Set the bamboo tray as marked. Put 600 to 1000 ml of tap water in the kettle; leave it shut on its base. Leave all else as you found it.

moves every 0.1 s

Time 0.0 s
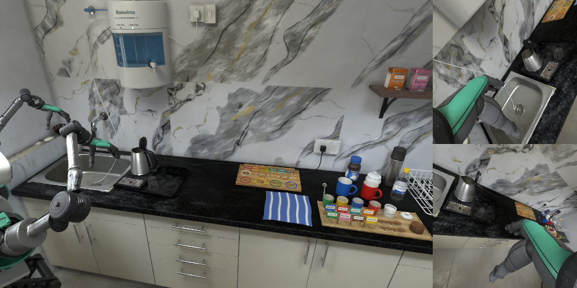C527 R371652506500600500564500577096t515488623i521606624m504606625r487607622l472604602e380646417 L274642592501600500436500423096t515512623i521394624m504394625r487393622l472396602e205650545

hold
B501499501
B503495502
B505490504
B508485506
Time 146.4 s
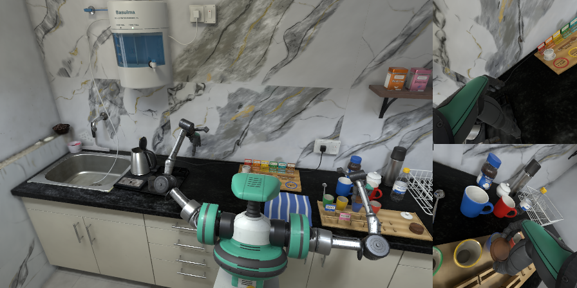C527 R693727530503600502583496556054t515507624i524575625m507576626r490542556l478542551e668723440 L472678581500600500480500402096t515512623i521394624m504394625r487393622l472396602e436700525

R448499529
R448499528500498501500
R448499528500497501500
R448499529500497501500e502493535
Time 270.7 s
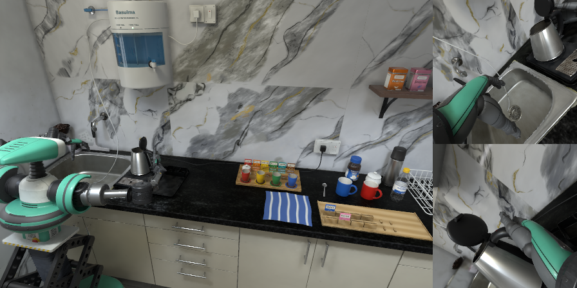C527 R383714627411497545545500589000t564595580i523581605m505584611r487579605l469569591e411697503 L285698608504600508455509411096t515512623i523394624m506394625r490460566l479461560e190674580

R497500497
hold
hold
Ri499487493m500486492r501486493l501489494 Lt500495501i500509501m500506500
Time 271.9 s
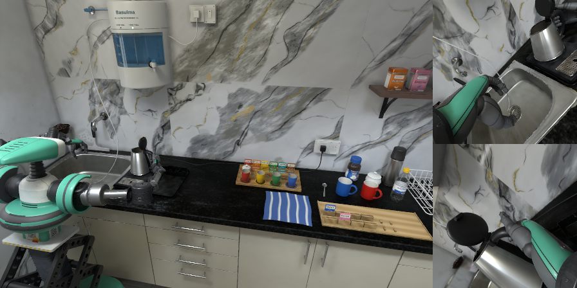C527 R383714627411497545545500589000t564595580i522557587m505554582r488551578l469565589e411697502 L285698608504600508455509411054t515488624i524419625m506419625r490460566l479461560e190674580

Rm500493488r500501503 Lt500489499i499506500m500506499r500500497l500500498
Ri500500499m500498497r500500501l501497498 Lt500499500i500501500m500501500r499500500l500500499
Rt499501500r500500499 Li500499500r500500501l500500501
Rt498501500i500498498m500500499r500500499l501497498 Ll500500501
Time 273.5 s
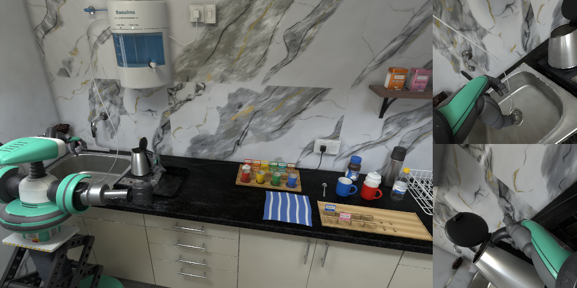C527 R383714627411497545545500589000t554600577i522551577m505547568r488547567l470556581e411697503 L281697617517598512471517406051t515486624i524420625m506420625r490460566l479461560e185677578

R498499503i500499497m500500497r500500497 L485496527503485486500
R498499503t502499501i500499497m500500497l500499499 L485496527503485486500
R499499503t505498501i500499497m501500497r500500497l500499499 L486496527503486486500
R499496502t507497502i500499497m501500497l500499499 L486496527504486486500
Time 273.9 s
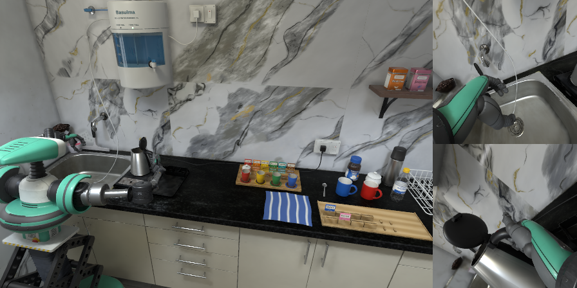C527 R383714629411497545545500589000t558598578i522549576m505546566r488547566l470555580e411697504 L276695628532592521494524403051t515486624i524420625m506420625r490460566l479461560e180681575

R499489501t508497502i500499497m500500497r500500497l500499499 L486497526503485487500
R500482500i500499497m500500497l500499499 L485497526503485487500e494503495
R500477499i500499496m500500497l500499499 L485496526503485486500
R498478499t499500500m500500497r500500497l500499499 L486495525504486486500
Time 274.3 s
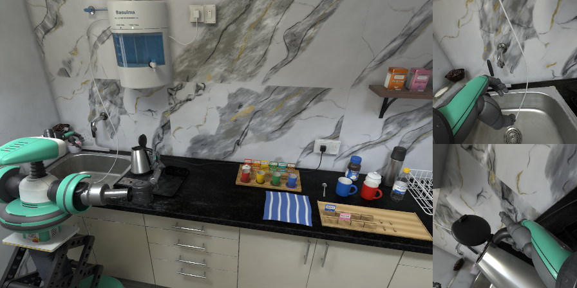C527 R383708629411497545545500589000t565596580i522547574m505545564r488546565l470554579e411696503 L271694639544584532519526405051t515486624i524420625m506420625r490460566l479461560e177684573

R495478500500501501500i500499496m500501497l500499499 L486497525503486486500
R488480503501504501500t499501500m500501497 L486497526503485486500
R478485507502508501500t496502499i500500496m500501497r500500497l501499499 L486497526503485486500
R473491508502509501500t498501499i500500496m500501497 L489497522503487488500
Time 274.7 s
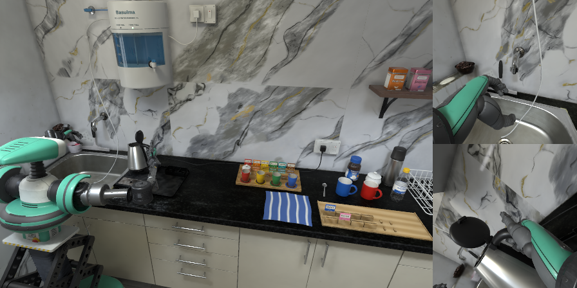C527 R377702631414496551551499586000t561598580i522545572m505544563r488545563l470553578e411695502 L266692650551573545542524412051t515486624i524420625m506420625r490460566l479461560e177686573

R477496506501508501500t500500499m500501497l500499499 L492498515502492492500
R484498504501506501500t498501499i501500496m500501497r500500497l500499499 L495498509502495495500
R487498503501505501500t496502499i501500496m500501497l500499499 L496498506501496496500
R487498504501504501500m500501497l500499499 L496499506501496497500
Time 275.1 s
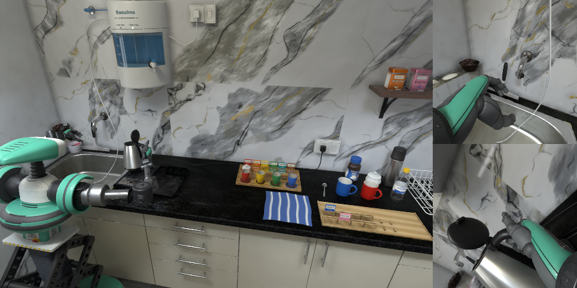C527 R371701633419495558558498581000t559599578i522544570m505543561r488544562l471552577e411698503 L264692655553569550550522416051t515486624i524420625m506420625r490460566l479461560e177687574

R486498504501504501500t496501500i500500496m500501497r500501497l500499499 L496499506501496497500
R486498504501505501500t497501500m500501497l500499499 L496499507501495496500
R483497504501506501500i500500496m500501497r500501497l500499499 L495498509501494495500
R477498507501509501500t498500499m500501497l500499499 L493498512501493493500
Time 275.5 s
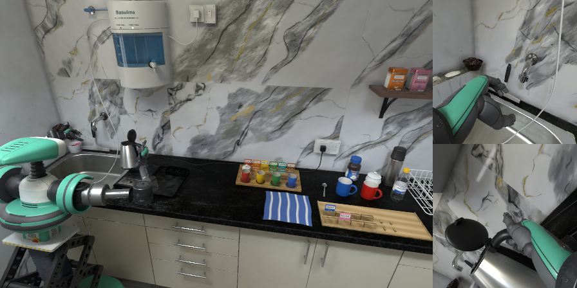C527 R364701636423493563563497577000t555600578i522542569m505542560r488543561l470551575e411699506 L263691658553565555557520420051t515486624i524420625m506420625r490460566l479461560e178688575

R470499510501511501500i500500496m500501497r500501497l500499499 L492498515502491491500
R464500512501513501500m500501497r500501497l500499499 L490498519502489489500
R458500514502515501500i500500496m500501497l500499499e490503541 L489497523503487488500e506500507
R454500515502516501500m500501497r500501497l501499499 L487497525503486487500
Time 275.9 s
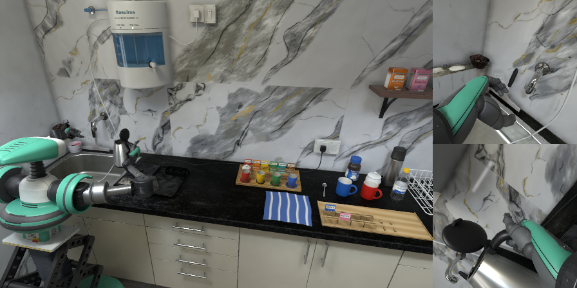C527 R350702641436492576576496564000t554600577i522541567m505542558r488542560l470550574e409698518 L259690667553555565571513431051t515486624i524420625m506420625r490460566l479461560e180689577

R452499515502516501500m500501497 L487497526503486486500
R457498513502514501500i500500496m500502497l500499499 L488498524503486487500
R466498510502512502500m500502497r500501497l500499499 L489497522503487489500
R480498506502508502500m500502497l500499499 L493497515502491492500
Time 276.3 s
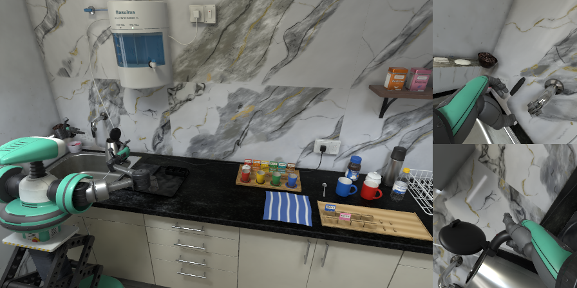C527 R335702647450489586587495549000t554600577i522540565m505541557r488541558l471549573e400701538 L254689677549544576584501445051t515486624i524420625m506420625r490460566l479461560e184690580

R491497502501504501500i500500496m500502497l500499499
Rm500502497r500501497l500499499
Rm500502497l500499499 L500498498
Ri501501496m500502497l500499499
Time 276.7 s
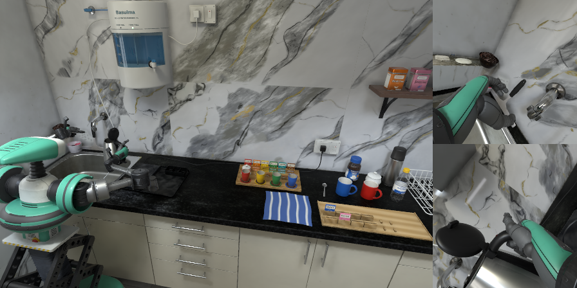C527 R334701647452489587588495548000t554600577i522538563m505540556r488540557l471547572e398702541 L254688678548542577585500447051t515486624i524420625m506420625r490460566l479461560e186690581

Rr500502497l500499498
Ri500501496
hold
Ri500501497r499502497l500499498 L500498498
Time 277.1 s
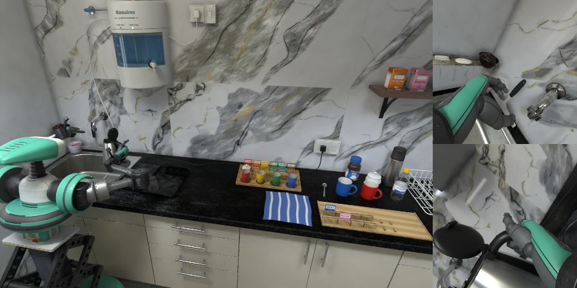C527 R334702647452489587588495548000t554599577i522538561m505540555r488540556l471547570e398702541 L253688678548543577585500447051t515486624i524420625m506420625r490460566l479461560e186690581

hold
hold
Rr500502497l500500498
hold
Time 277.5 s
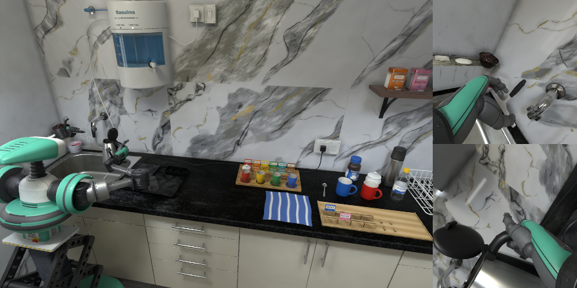C527 R334702647452489587588495548000t554599577i522538561m505540555r488539555l471546568e398702541 L254688678548543577585500447051t515486624i524420625m506420625r490460566l479461560e186690581

R498499500
R491501503500499502500r500502497l500500499e495498508
R483504508500499503500
R472508514500498504500l500500499
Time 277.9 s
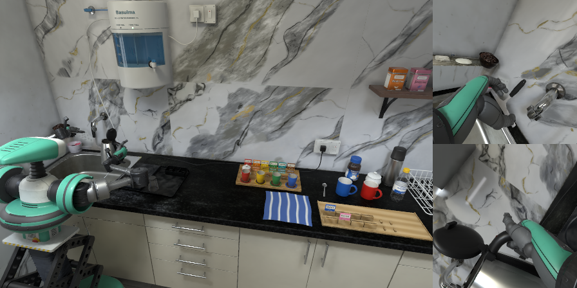C527 R330703649451488586587496549000t554599577i522537561m505540554r488539555l471546567e396702544 L254688678548543577585500447051t515486624i524420625m506420625r490460566l479461560e186690581

R465511518500498504500t501500501r500502497l500500499
R460512520500497504500e470509529
R460512520500497504500l500500499e468508528
R461512522500497504500t502499500
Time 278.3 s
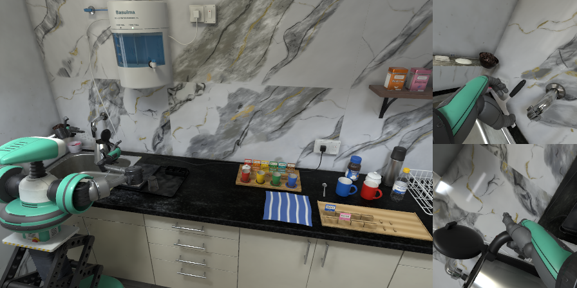C527 R314708658448485584585499552000t556599578i522537561m505540554r488539554l471546566e385705555 L253688678548542577585500447051t515486624i524420625m506420625r490460566l479461560e186690581

R462513524499498504500t505498501l500500499e465522522
R467511527499499504500t507497501e464529517 Le499497499
R473512529499500504500t506497501l500500499e463528513
R479509530500500504500e463523511
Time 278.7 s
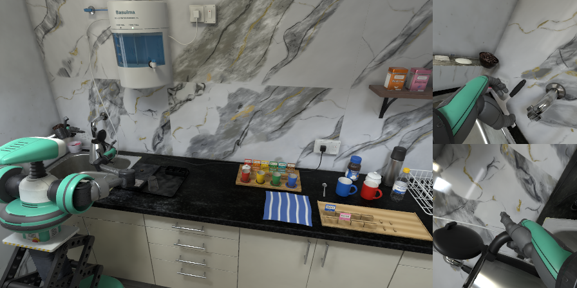C527 R302713669448483584584503554000t563596579i522537561m505540554r488539554l471546566e371715563 L254688678548542577585500447051t515486624i524420625m506420625r490460566l479461560e185690581

R483507531500500504500e462521509
R487508533499501504500l500500499e461518508
R489507534499502504500t497502500
R490507535499502504500t495503499
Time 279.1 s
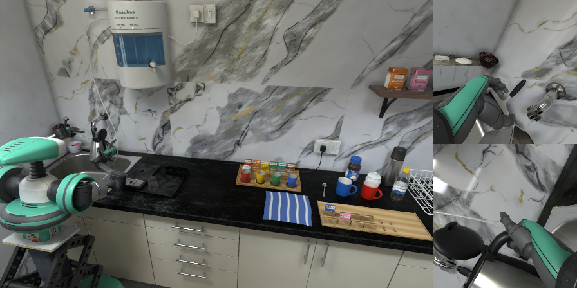C527 R297717683449481584585507552000t563596579i522537561m505540554r488539554l471546566e355721566 L254688678548543577585500447051t515486624i524420625m506420625r490460566l479461560e185689581

R490506534499502503500t493503499
R492504529499502503500t496502499e456488509
R494502522t501500500e462487506
R497500512500501502500t505498501e476491503
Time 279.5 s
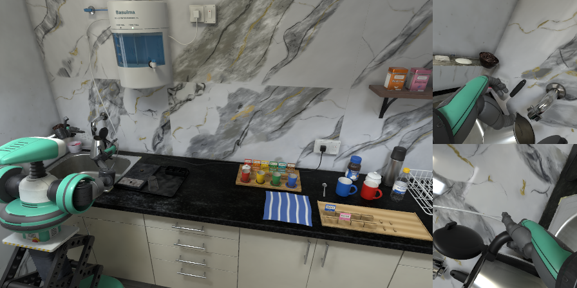C527 R293719694451480585586509551000t560598579i522537561m505540554r488539554l471546565e338718570 L253688678548543577585500447051t515486624i524420625m506420625r490460566l479461560e185689581

Rt505498501e490496501
hold
hold
hold
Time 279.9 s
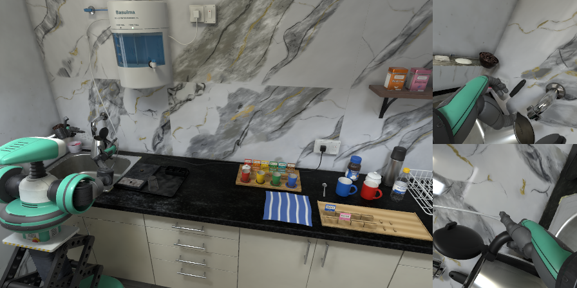C527 R294720695452480585586509551000t565596580i522537561m505540554r488539554l471546565e335717570 L254688678548543577585500447051t515486624i524420625m506420625r490460566l479461560e185689581

hold
R500497499499500502500
R500496499
hold
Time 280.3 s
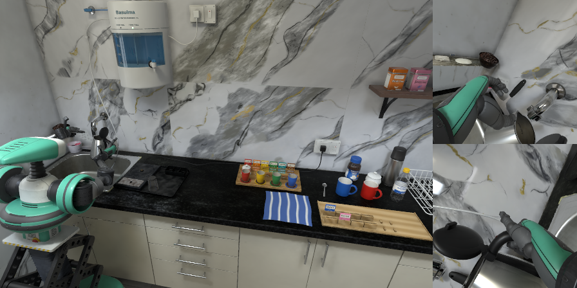C527 R294719695452481585586510551000t565596580i522537561m505540554r488539554l471546565e336717570 L253688678548543577585500447051t515486624i524420625m506420625r490460566l479461560e185690581

hold
hold
R499497496 L509498501500493499500
R499496493 L518497504500487500500
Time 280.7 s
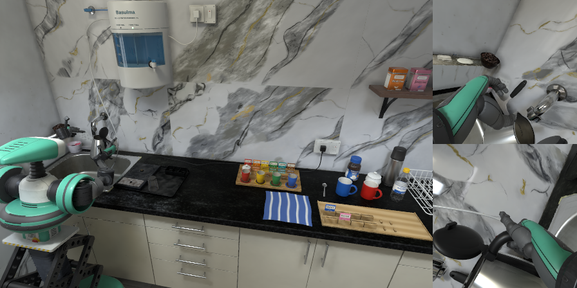C527 R293719694452481585586510551000t565596580i522537561m505540554r488539554l471546565e336717570 L255688679544542579587499451051t515486624i524420625m506420625r490460566l479461560e187689582

R500496491 L527497507500483500500
R502496492 L529496508500481500500
Rr500502497l500500499 L529496508501480500500
L528497508501480500500
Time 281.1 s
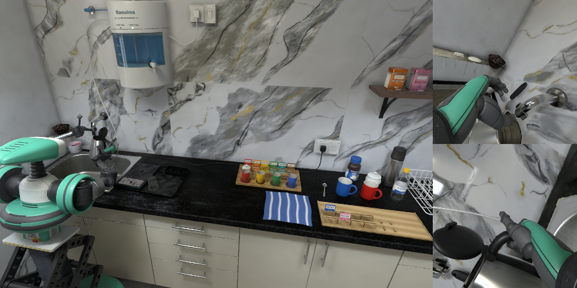C527 R293718692452481585586510551000t565596580i522537561m505540554r488539554l471546565e340718570 L265687683523542588597500475051t515486624i524420625m506420625r490460566l479461560e206687592

L524499510500481500500
L520501512500481500500e559493507
L514503514500480500500
L510504515501481500500
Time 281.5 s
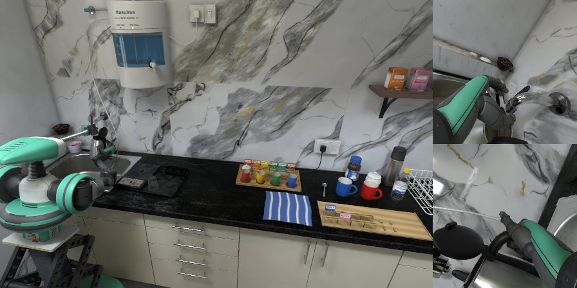C527 R293718692452481585586510551000t565596580i522537561m505539554r488539554l471546565e340718570 L272688689499542591600499502051t515486624i524420625m506420625r490460566l479461560e231685595

L506505514500483500500
L504505513500486501500
L501504509500489501500
hold
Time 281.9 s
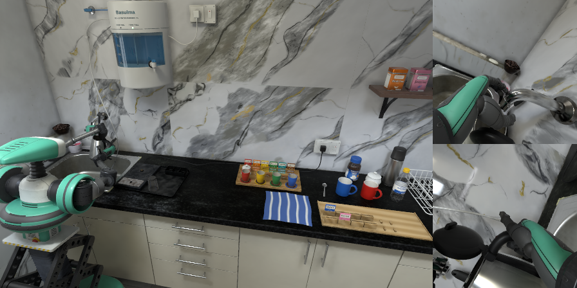C527 R293718692452481585586510551000t565596580i522537561m505539554r488539554l471546565e340718570 L273690693482543589598500520051t515486624i524420625m506420625r490460566l479461560e255685591

L499499500501498500500
hold
L499499500
hold
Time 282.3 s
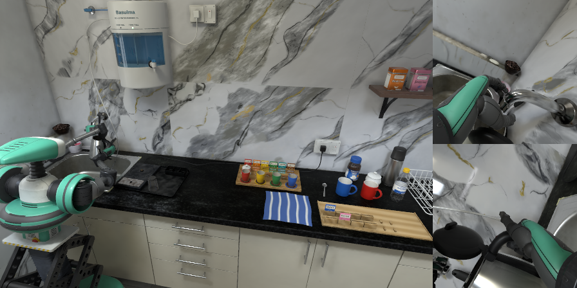C527 R293718692452481585586510551000t565596580i522537561m505539554r488539554l471546565e340718570 L272690694481542589598500521051t515486624i524420625m506420625r490460566l479461560e258685590

hold
hold
hold
Lt500495500i500505500m500504500
Lm500505500
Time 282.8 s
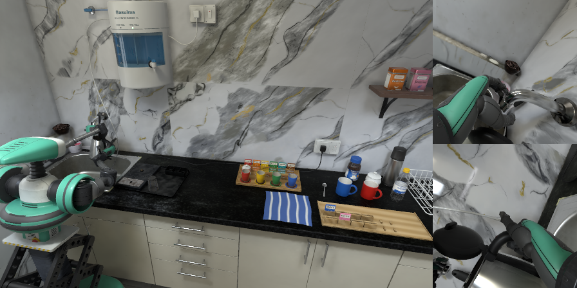C527 R293718692452481585586510551000t565596580i522537561m505540554r488539554l471546565e340718570 L272690694481542589598500520047t515484624i524423625m506422625r490460566l479461560e258685590

Lt500495500i500505500m500505500
Lt500496500i500505500m500505500
Lt500496500i500505500m500505500
Lt500496500i500502500m500505500
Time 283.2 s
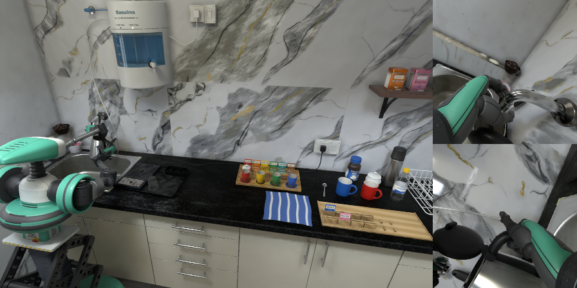C527 R293718692452481585586510551000t565596580i522537561m505539554r488539554l471546565e340718570 L272690694481542589598500521036t515479624i524428626m506429625r490460566l479461560e258685590

Lt500496500i500499500m500505500
Lt500496500i500499500m500505500
Lt500496500m501500500
Lt500495500m500499500
Lt500493498i500505499m500505498r500500499
Lt501478493i499513497m499514495r500500497l500499498
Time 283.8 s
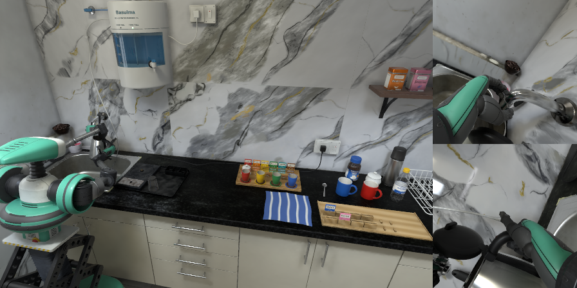C527 R293718692452481585586510551000t565596580i522537561m505539554r488539554l471546565e340718570 L272690694481542589598500521030t516474625i524427626m506430626r490460566l479461560e258685590

Lt502473490i498517496m499518494l501500497
L500498499500501500500i498515496m499516494r500500497l501499497
L501498499500504500500t502471489i498515496m500517494r500500497l501499498
L500499499500508499500t503467487i498517496m500518493r500500497l500500498
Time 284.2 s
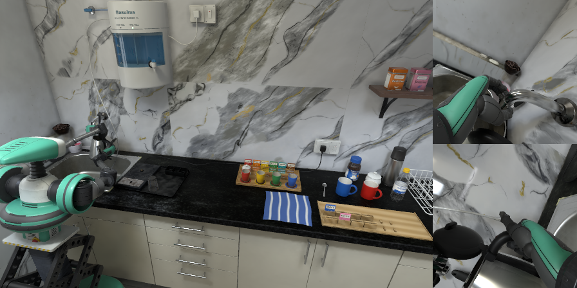C527 R293718692452481585586510551000t565596580i522537561m505539554r488539554l471546565e340718570 L272690694482542589598501520026t516472624i524430625m506432625r490460562l479460556e256685590

L499498499500511499500t502469487r500500497l500500498
L499498498500513499500t501474490i498515496m499516494r500500497l500500498
R501496499501500500500 L499498498501515500500t501475491i498514496l500499498
R501495500501500499500 L498498498501516499500t501476491r500499498l500499498
